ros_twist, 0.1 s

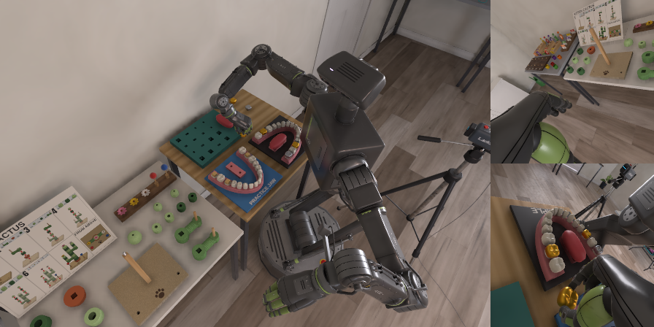R 311 -310 96, 0 0 -100, -95 30 0, 16, tips 15 26 124, 15 68 126, 7 45 62, -10 43 56, -22 42 50. L 334 486 327, 0 0 -100, -100 0 0, 96, tips 15 12 123, 21 -106 124, 4 -106 125, -13 -107 122, -28 -104 102. Base. Camera 487 647 1124, -12 -59 -80, -98 18 1

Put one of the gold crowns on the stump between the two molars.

right_twist: {linear: {x: -0.003, y: 0.128, z: 0.001}, angular: {x: 0.00, y: -0.05, z: 1.21}}
right_gripper: {position: 0.001}
right_thumb: {thumb_x: 0.000, thumb_y: 0.000, thumb_z: 0.000}
right_index: {index_x: 0.000, index_y: 0.000, index_z: 0.000}
right_middle: {middle_x: 0.000, middle_y: 0.000, middle_z: 0.000}
right_ring: {ring_x: 0.000, ring_y: 0.000, ring_z: 0.000}
right_little: {little_x: 0.000, little_y: 0.000, little_z: 0.000}
left_twist: {linear: {x: 0.002, y: 0.003, z: -0.002}, angular: {x: 0.00, y: 0.00, z: 0.00}}
left_gripper: {position: 0.096}
left_thumb: {thumb_x: 0.000, thumb_y: 0.000, thumb_z: 0.000}
left_index: {index_x: 0.000, index_y: 0.000, index_z: 0.000}
left_middle: {middle_x: 0.000, middle_y: 0.000, middle_z: 0.000}
left_ring: {ring_x: 0.000, ring_y: 0.000, ring_z: 0.000}
left_little: {little_x: 0.000, little_y: 0.000, little_z: 0.000}
cmd_vel: {linear: {x: 0.000, y: 0.000}, angular: {z: 0.00}}
